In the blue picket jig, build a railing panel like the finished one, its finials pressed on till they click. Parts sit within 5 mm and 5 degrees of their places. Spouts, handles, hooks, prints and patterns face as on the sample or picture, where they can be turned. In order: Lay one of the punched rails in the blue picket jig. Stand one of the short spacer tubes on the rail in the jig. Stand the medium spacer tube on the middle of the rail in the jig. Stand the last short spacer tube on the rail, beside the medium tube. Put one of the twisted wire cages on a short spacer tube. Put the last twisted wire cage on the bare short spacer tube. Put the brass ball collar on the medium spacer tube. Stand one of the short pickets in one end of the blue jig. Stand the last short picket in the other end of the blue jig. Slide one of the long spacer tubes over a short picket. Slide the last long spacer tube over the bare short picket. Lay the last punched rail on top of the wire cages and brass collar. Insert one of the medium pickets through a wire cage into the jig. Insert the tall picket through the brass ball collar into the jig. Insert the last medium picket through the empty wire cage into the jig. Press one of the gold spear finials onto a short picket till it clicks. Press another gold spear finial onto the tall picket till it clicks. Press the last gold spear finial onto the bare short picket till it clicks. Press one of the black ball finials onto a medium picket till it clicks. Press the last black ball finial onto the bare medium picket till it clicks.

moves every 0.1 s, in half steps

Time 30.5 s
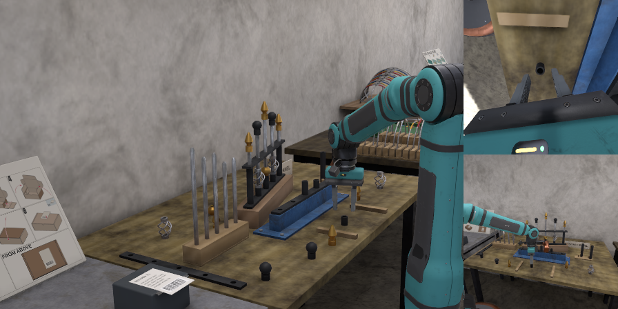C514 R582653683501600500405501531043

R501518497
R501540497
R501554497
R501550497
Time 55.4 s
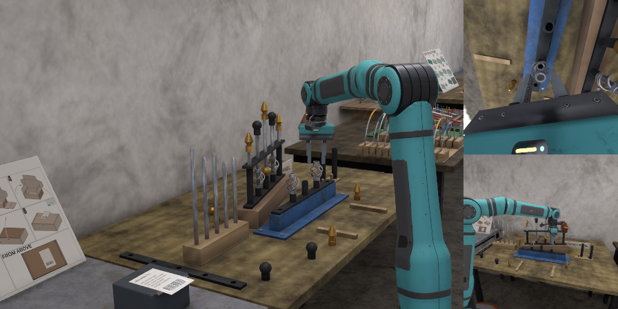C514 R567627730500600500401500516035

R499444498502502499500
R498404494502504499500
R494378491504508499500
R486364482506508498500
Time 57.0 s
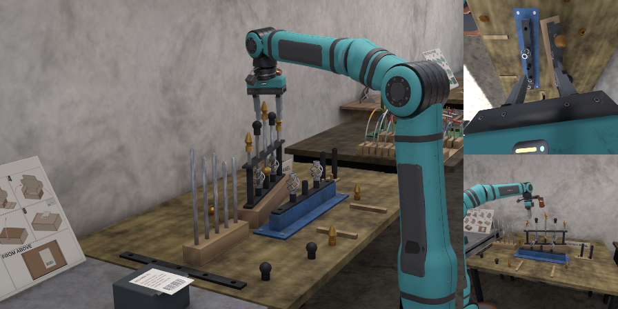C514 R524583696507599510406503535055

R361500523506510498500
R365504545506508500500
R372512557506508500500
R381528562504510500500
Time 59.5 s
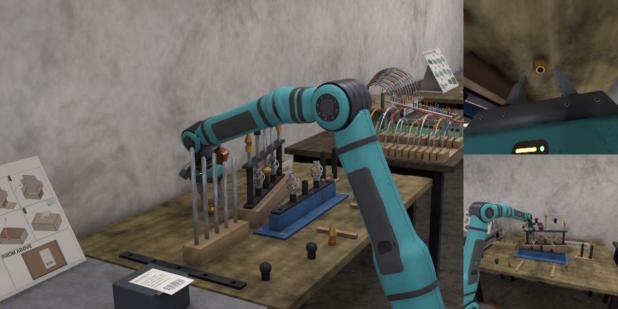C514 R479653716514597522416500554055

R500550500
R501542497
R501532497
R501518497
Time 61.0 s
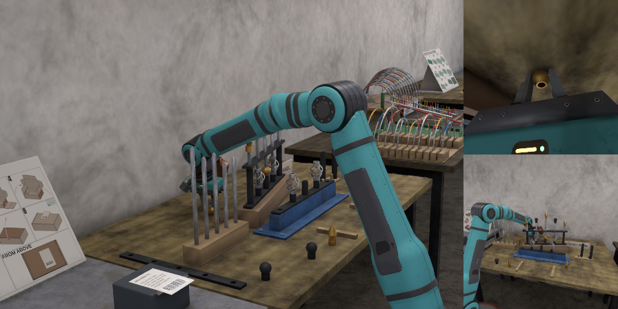C514 R479664716514597522416500554031

R500472500500498500500
R500444500500496500500
R500404500498490501500
R501378497498486501500
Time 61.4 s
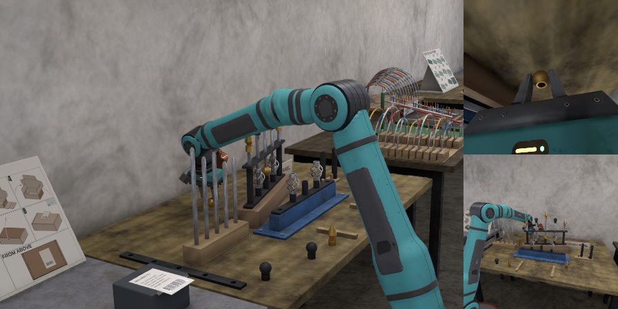C514 R479654716513597522414500552031

R501360497498482501500
R501352497498480501500
R500352500498480501500
R500352500498480501500
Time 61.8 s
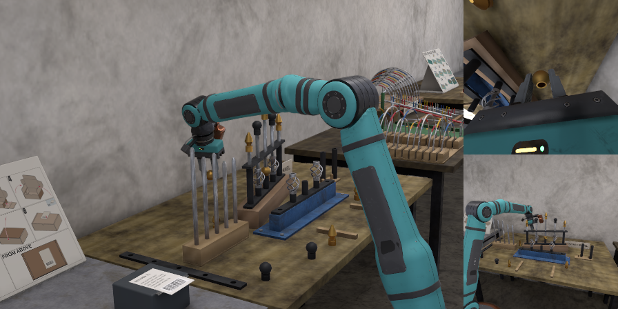C514 R479630716510597522409500541031

R500354500498480501500
R504354499498480501500
R512354497498478501500
R522356496500478500500
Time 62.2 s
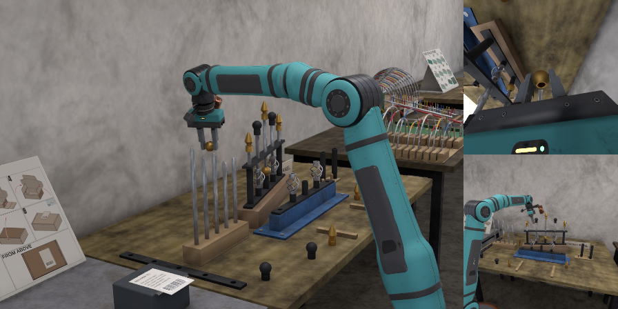C514 R479609716508597522405501532031

R541362495500476500500
R560370494501474502500
R584386495499472503500
R603404494498472501500
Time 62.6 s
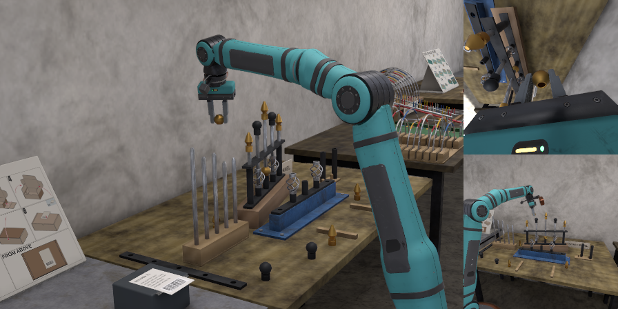C514 R488587716504597522401500517031

R622428493500474500500
R632450491500476500500
R640470490500478500500
R642484489500478500500
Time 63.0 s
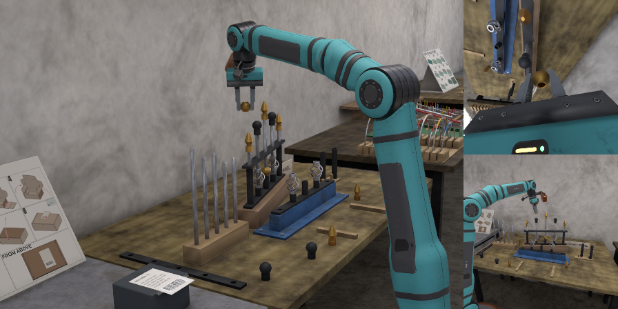C514 R509578715500598522400499502031

R643498491502478499500
R640510490503478501500
R637526489502476499500
R631546489502476499500
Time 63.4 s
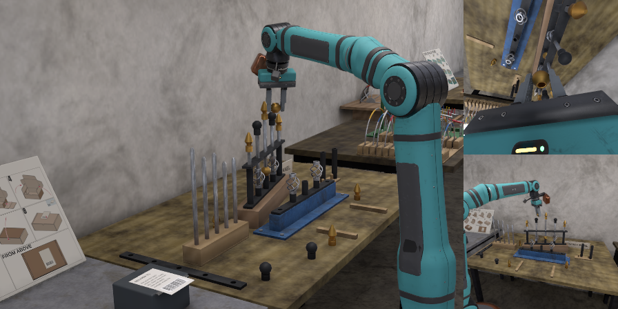C514 R535580713496597523401499487031

R617570490502474499500
R602590492502474499500
R579610492503474501500
R560622494503474501500
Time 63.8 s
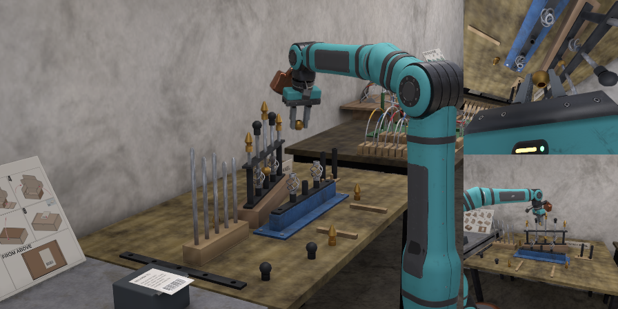C514 R552596713492597523404499472031

R536632494503476501500
R522636496502478499500
R507634497502480499500
R503626497502482499500
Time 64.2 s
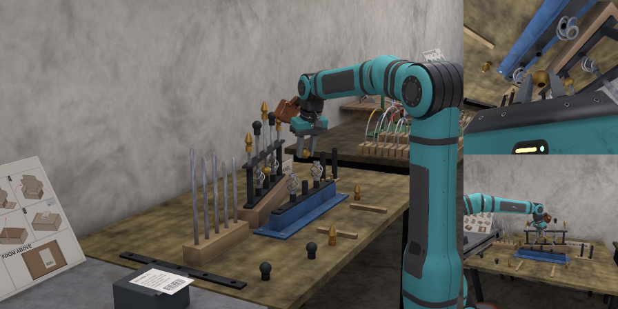C514 R555619712490597522409499460031

R501602497503486501500
R501574497
R501542497503496501500
R499520496
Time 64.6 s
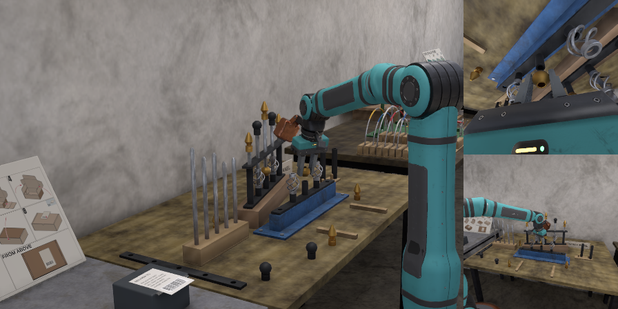C514 R556632712488597523411500455031

hold
hold
R501498497
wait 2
R501506497
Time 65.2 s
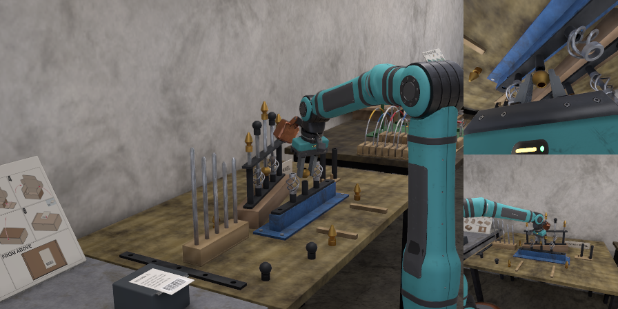C514 R555633712488597523411500455031

R502516495497500499500
R502518495
R500512496497500499515
R501504497500500500500
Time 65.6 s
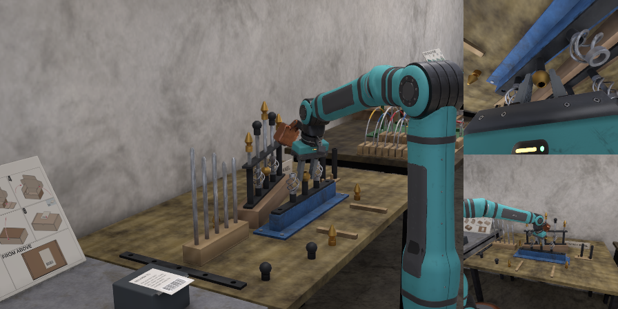C514 R556636712488597522411500455044

hold
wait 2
R499496498
hold
hold
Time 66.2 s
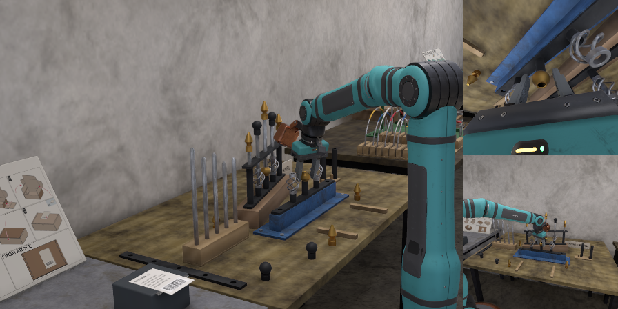C514 R556636712488597522411500455046

R501474497
R500446496
R498410490498508501500
R492388480494514500484
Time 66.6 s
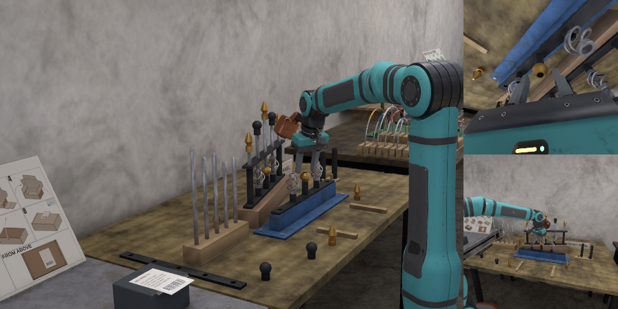C514 R556627711489597522410499457046

R480382456492522501500
R469390433490526502500
R459410407490526502500
R448430391489526500500
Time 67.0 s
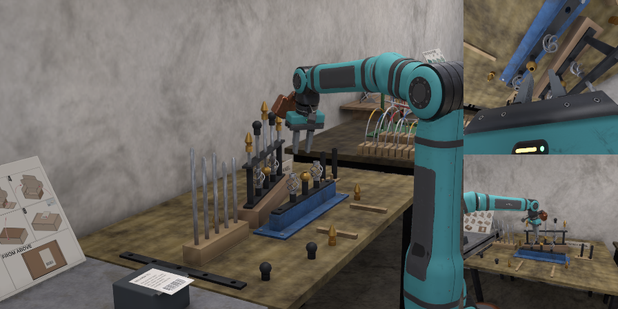C514 R550609700491598518405496470030

R441442384489524500500
R434448382491524499500
R427450387492524501500
R421450392490526502500
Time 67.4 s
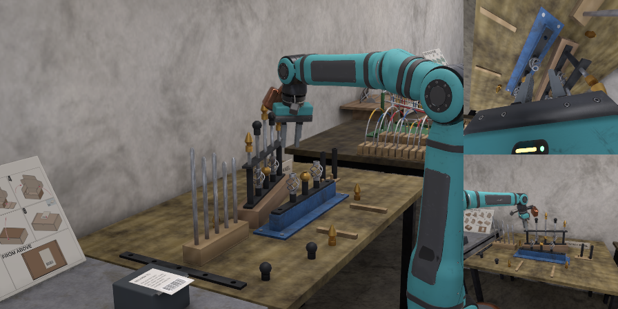C514 R539601681493599514401496484030

R413450401489526500500
R406450408489526500500
R396450416491524499500
R390450423491524499500
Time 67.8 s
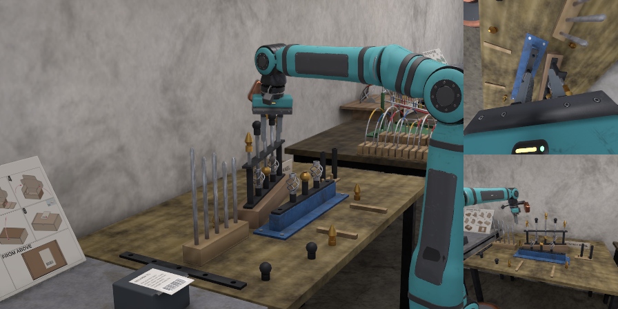C514 R524592666496599510400496500030

R385450433491524499500
R380452442489526500500
R376466448489528500500
R379486449488530498500
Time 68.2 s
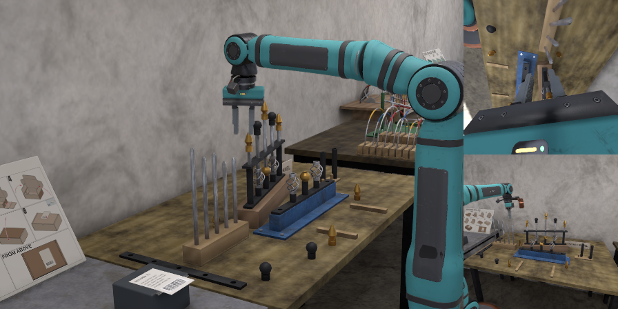C514 R504585656498600505401497515030

R402528459490530497500
R432564469490528497500
R466576484493520498500
R486566493
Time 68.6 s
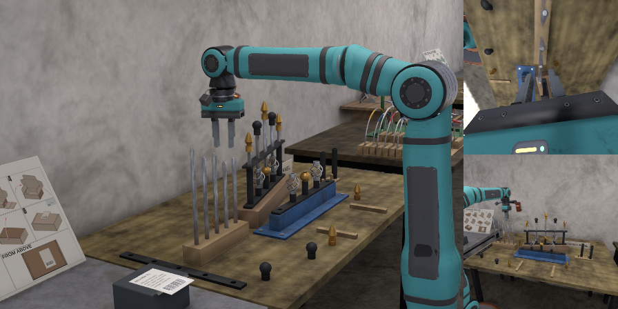C514 R492595651500600501405500530030

R497538499498504501500
R502518499
hold
R502500499
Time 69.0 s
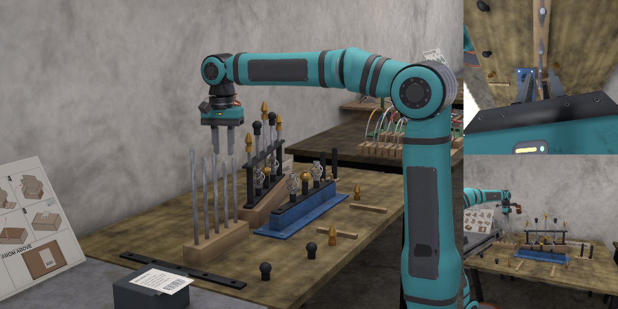C514 R492598651500600500405500531030

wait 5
R503498501
hold
hold
hold
R504516499
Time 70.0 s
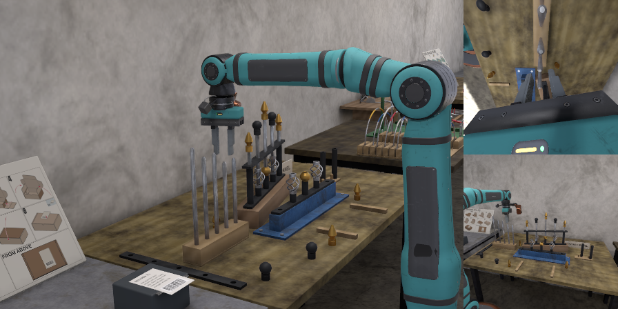C514 R492599651500600500405500531030

R504536499
R504554499
R502558499
R502552499
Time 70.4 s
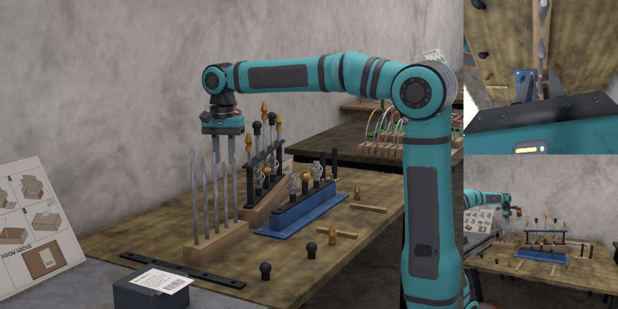C514 R492605651500600500405500531030

R502540499
R502526499
hold
R502504499
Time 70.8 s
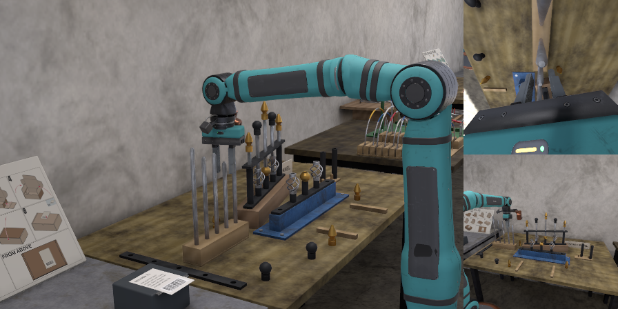C514 R492612651500600500405500531030

hold
R501498497500500500470
hold
hold
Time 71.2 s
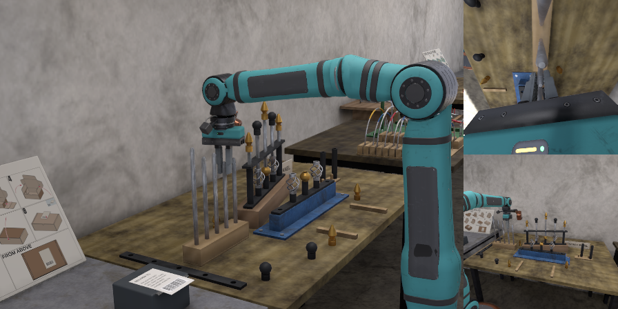C514 R492612651500600500405500531011

R502498499
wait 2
R502476499
R502454499
R502430499
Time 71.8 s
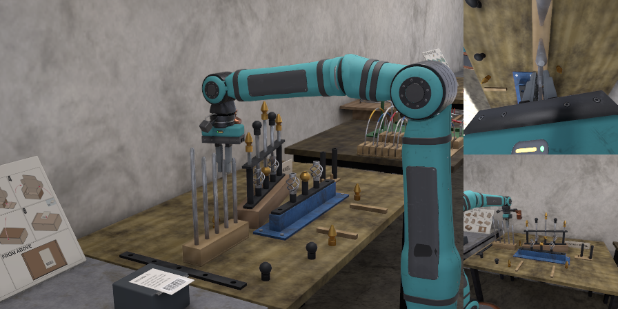C514 R492610651500600500405500531011

R504416499
R516404498
R535398497
R571412495
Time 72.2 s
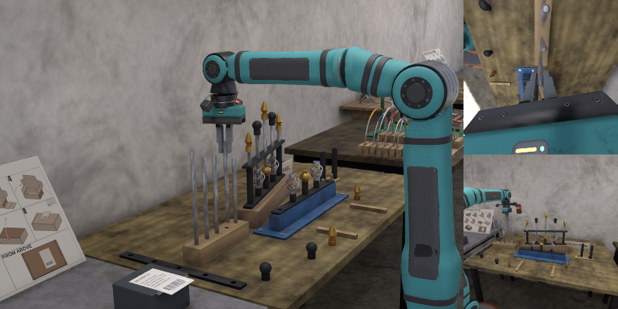C514 R494595651500600500405500531011

R603436498
R624458509
R629468526
R619472552
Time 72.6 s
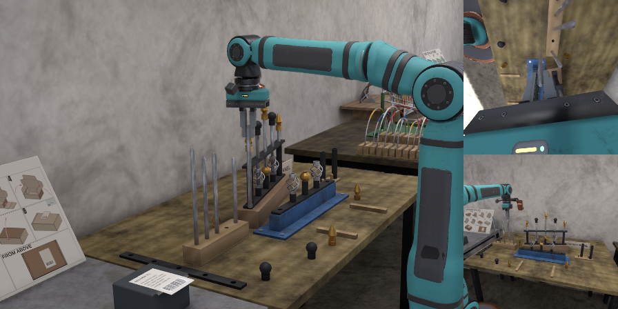C514 R512586653499600500405500531011

R607474574
R588478596
R571486608
R551520596
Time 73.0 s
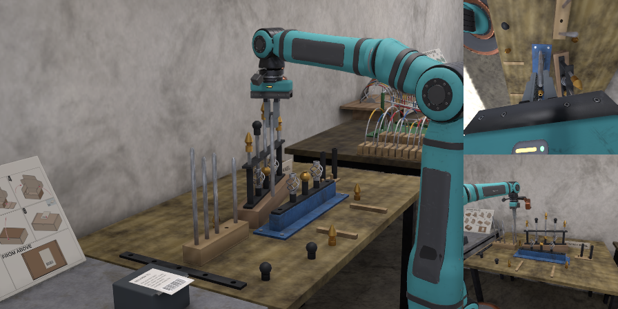C514 R527583664499600500405500531011

R535550572
R520564539
R509556518
R502536506
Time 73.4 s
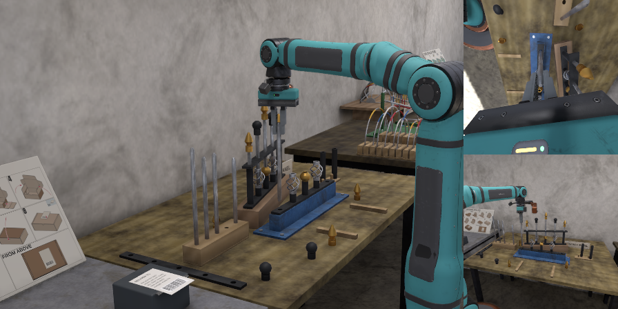C514 R532590676500600500405500531011

R500518500
hold
hold
hold
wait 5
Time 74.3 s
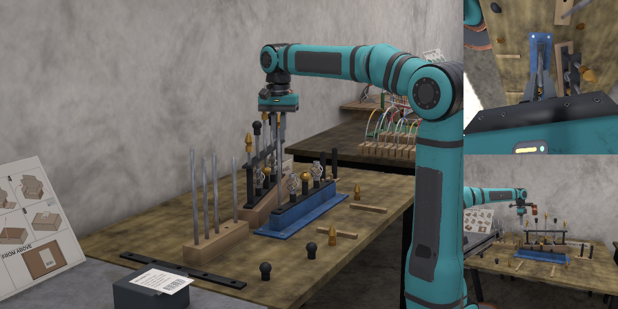C514 R532594677500600500405500531011

R501508497
R501518497
R501528497
R501528497
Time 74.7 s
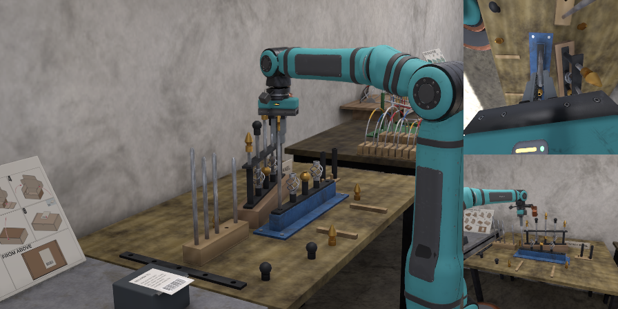C514 R532598676500600500405500531011

R501532497
R501536497
R499544498
R499550498
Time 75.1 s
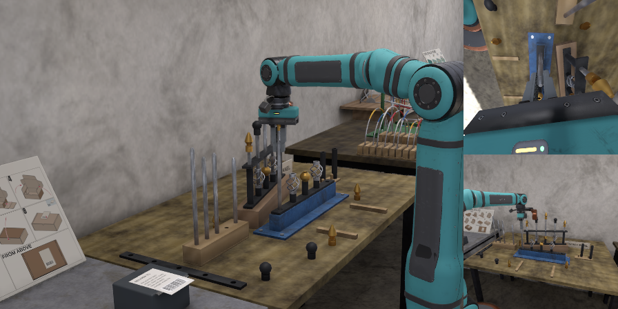C514 R532604676500600500405500531011

R501546497
R502538499
R502524499
hold
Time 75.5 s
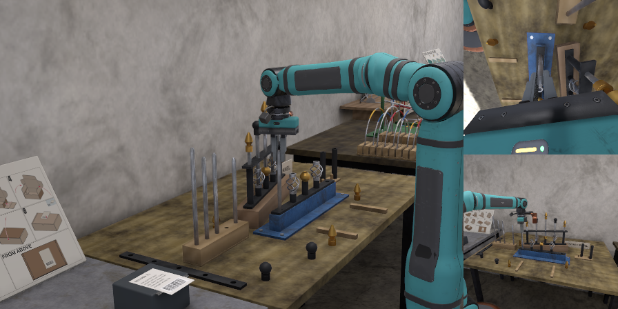C514 R532611677500600500405500531011

R501504497
hold
R501498497
hold
hold
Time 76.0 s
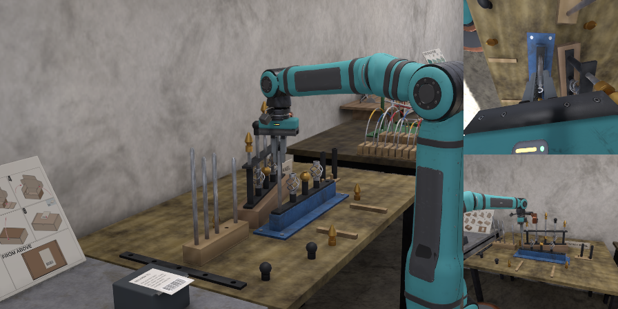C514 R532612676500600500405500531011

R501500497500500500515
hold
hold
hold
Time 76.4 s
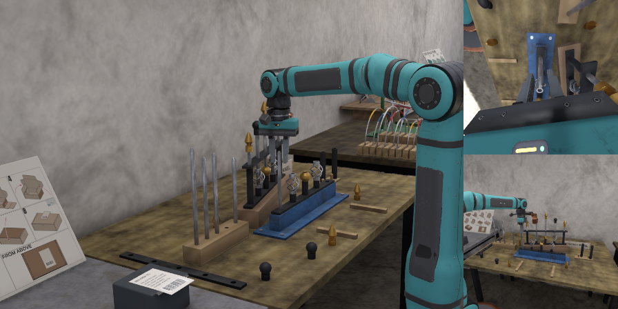C514 R532612676500600500405500531026

R500484500
R500462500
R499434498500494500500
R496410495500484500500
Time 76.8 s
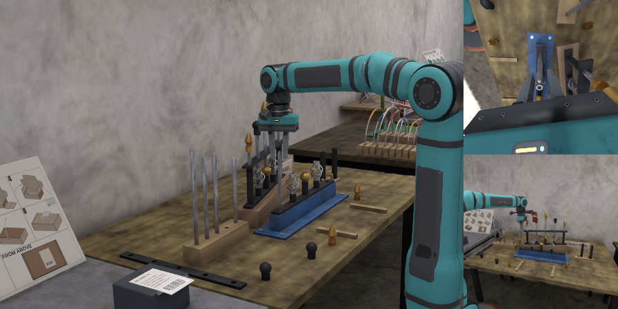C514 R532607677500600500405500530026

R483402490500472500504
R462412481500462500500
R437434471500456500500
R415454460500454500500
